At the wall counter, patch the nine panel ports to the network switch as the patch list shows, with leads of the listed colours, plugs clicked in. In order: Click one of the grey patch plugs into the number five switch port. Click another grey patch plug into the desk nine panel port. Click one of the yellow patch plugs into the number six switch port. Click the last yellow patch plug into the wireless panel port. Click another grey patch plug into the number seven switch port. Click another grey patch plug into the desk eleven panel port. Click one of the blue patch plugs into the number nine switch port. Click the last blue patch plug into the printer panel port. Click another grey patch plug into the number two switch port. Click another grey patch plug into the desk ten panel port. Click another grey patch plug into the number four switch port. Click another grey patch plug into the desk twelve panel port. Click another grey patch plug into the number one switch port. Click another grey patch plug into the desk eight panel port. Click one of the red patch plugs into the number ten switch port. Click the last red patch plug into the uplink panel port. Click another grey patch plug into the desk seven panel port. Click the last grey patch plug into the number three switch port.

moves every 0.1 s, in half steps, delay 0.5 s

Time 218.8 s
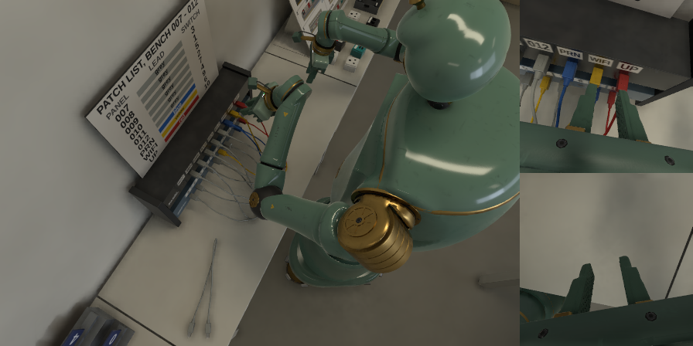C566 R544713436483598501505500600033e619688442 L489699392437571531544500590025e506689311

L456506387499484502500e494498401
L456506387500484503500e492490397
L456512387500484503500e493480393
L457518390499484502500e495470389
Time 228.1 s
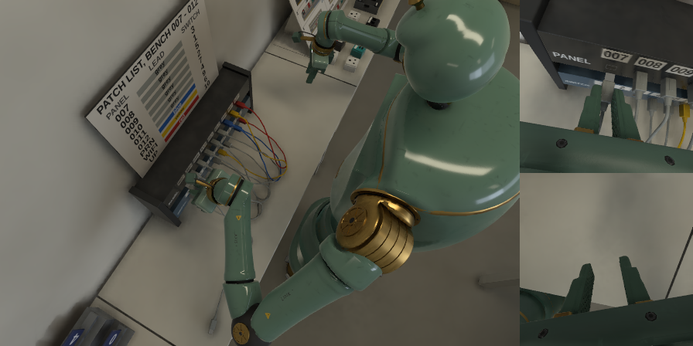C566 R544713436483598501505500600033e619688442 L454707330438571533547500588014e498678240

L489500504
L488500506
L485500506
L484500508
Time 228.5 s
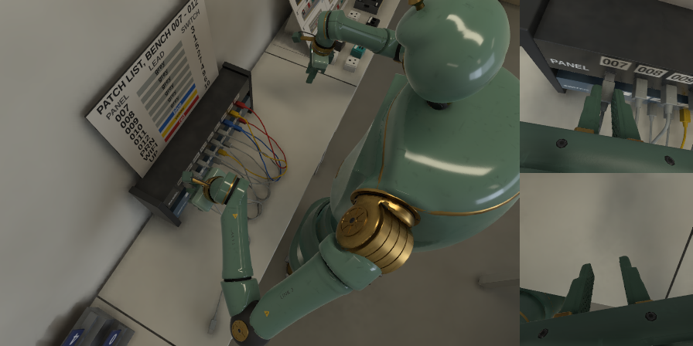C566 R544712436483598501505500600033e619688442 L451707331438571533547500588014e498678242

L481502508
hold
L493500502
L498500499500500500500
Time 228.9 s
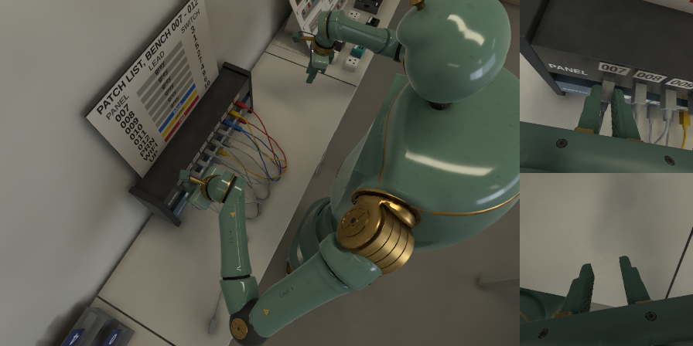C566 R544712436483598501505500600033e619688442 L450707331438571533547500588014e497678243

L502500497
hold
L504500498
hold
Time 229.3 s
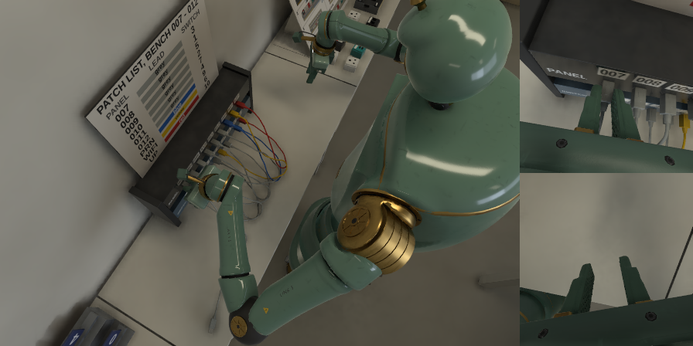C566 R545712436483598501505500600033e619688442 L449707332438572533547500588014e497678244

hold
L501498498500500500500
hold
hold
hold
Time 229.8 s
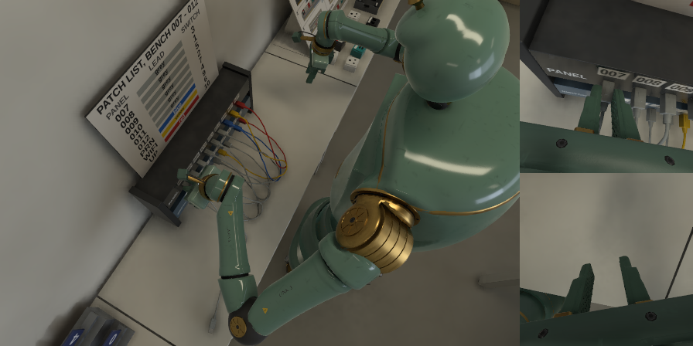C566 R544713436483598501505500600033e619688442 L449707332438571533547500588014e497678244

L501498498
hold
hold
hold
L501500498500500500511
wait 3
L504494498
L523472487500498500500
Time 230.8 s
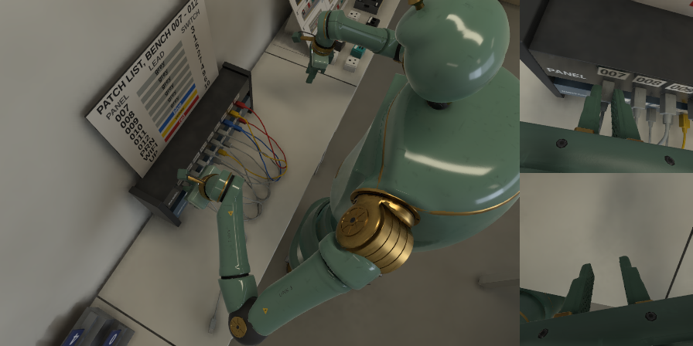C566 R544713436483598501505500600033e619688442 L449707332438571533547500588015e497678243

L535456472500494500508
L527468453499482502500
L510494442499470502500
L497516436500462500500
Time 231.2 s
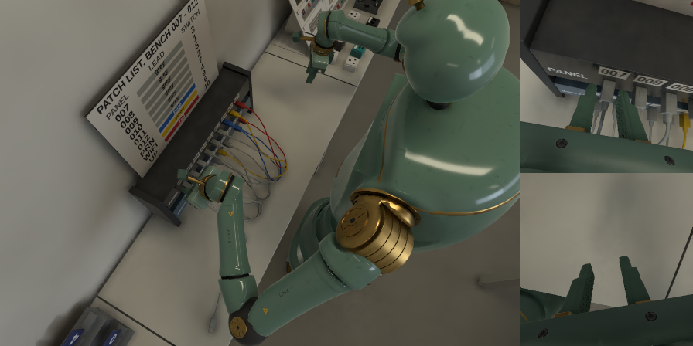C566 R544713436483598501505500600033e619688442 L449707332438571533547500588025e497678243

L492526435500460500500
L493530434500460500500
L495530432500460500500
L498530432499460502500
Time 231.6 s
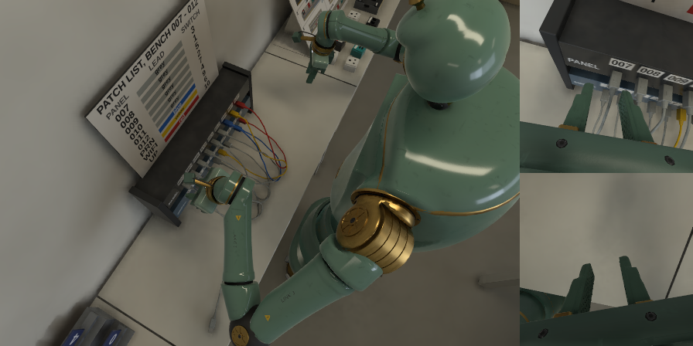C566 R544712436483598501505500600033e619688442 L454701325436571528540500592033e497676240

L502532430499460502500e517506485
L507532429500460500500e518502484
L510532426500460500500
L514530424499460502500
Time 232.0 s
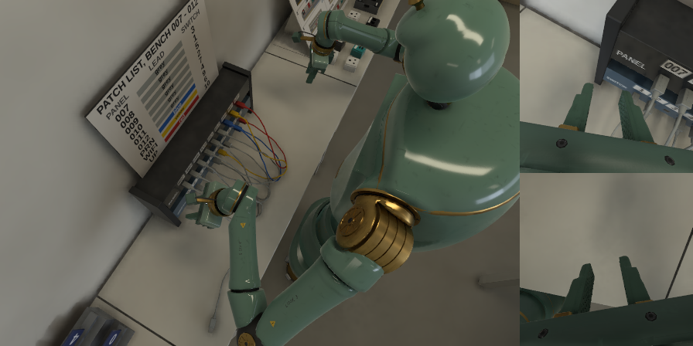C566 R544713436483598501505500600033e619688442 L453706312431571509513500599033e501677236

L518530422497462500500
L522530420498462499500
L526530419500460500500
L530530417499460502500e525492474
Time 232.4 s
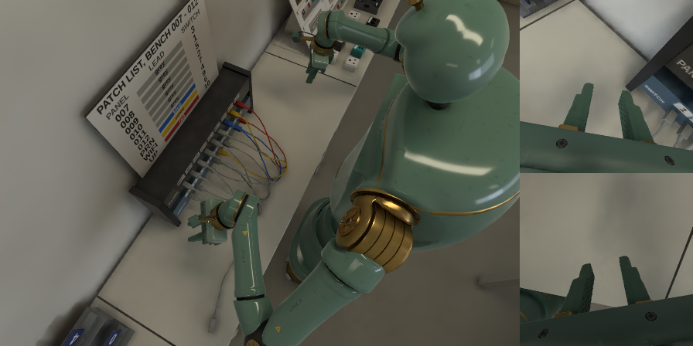C566 R544712436483598501505500600033e619688442 L453713297431571490485499599033e505678233

L531530415499460502500e524488473
L534530415500462500500e534494473
L537532414500462500500e553514478
L537538414498462499500e568530485
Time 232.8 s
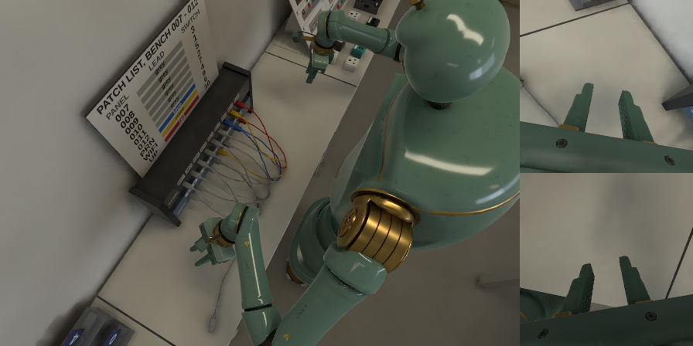C566 R544713436483598501505500600033e619688442 L457719281436571471458500591033e511679228

L533544416498462499500e572538496
L521550425498466499500e565540505
L513550439498474499500e553538511
L506532467499486502500
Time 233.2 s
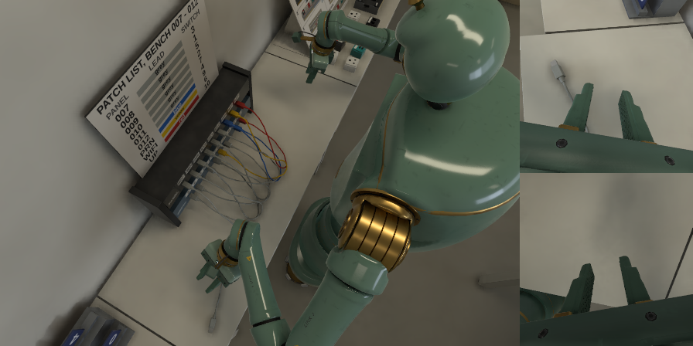C566 R544713436483598501505500600033e619688442 L463725263446571454435499576033e517677222

L503512490
L502500501500498500500
hold
L500500500
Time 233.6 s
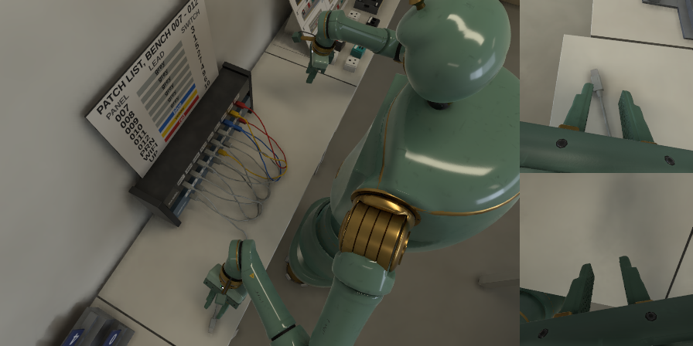C566 R544712436483598501505500600033e619688442 L468735247460571442418500557033e530683220

L498502499500502503500
L497506495499500514500e514504501
L495512493497498526500e526514505
L495520491496498528500e531520509
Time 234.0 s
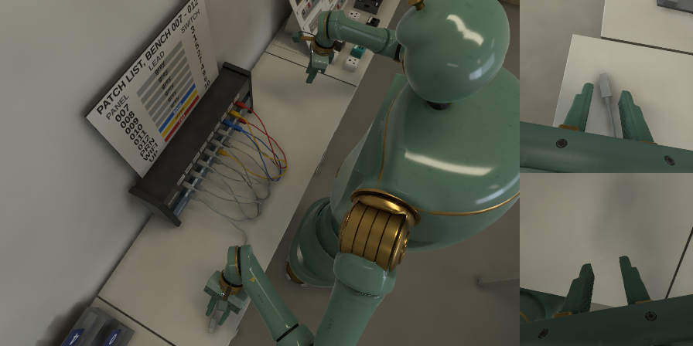C566 R544712436483598501505500600033e619688442 L469738244463571440415500553033e534686221

L495524491497498523500e529520512
L495528491e524520514
L498526493501500506500e517518514
L500516497
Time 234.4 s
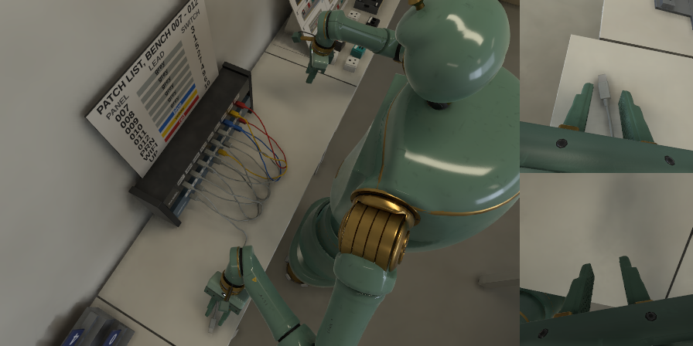C566 R544712436483598501505500600033e619688442 L468739244458568440415495553033e535686221

hold
L500500500500500500500
L501500498500500500467
hold
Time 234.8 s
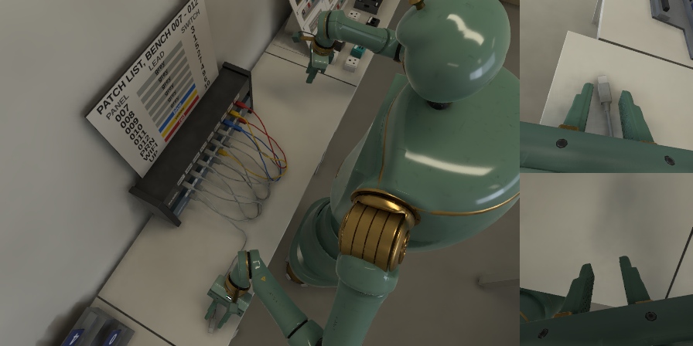C566 R544713436483598501505500600033e619688442 L467744242451561438416485551033e540690224

hold
L500500500
hold
hold
L496484522497514498500e508504503
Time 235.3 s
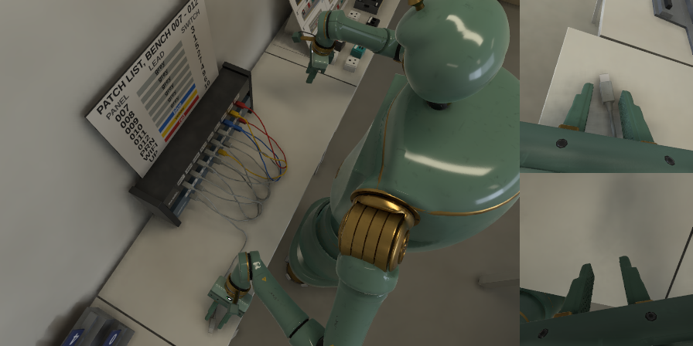C566 R544712436483598501505500600033e619688442 L467745242450561438416484551031e541691225

L491468541492530494500e506498499
L489458550489536494500e492488491
L489458550489536494500
L488458551489536494500
L488458551491538495500
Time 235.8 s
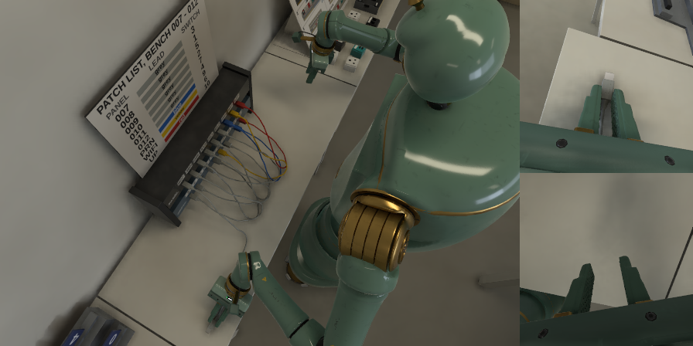C566 R544712436483598501505500600033e619688442 L467745242450561438416484552014e541691225

L488456554490538497500
L488456557491538498500e466474486
L487456561494536498500e463474489
L488454567494538498500e462476493
